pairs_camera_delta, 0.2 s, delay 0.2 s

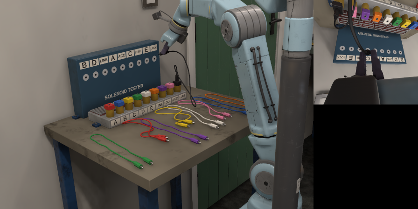R 32 -200 1364, -42 71 57, -36 44 -82, 11. Camera 504, -5 -94 -34

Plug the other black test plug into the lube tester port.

position x=-49 y=+25 z=+67 rotation rx=+2.6 ry=+15.5 rz=+20.9 grip=-11
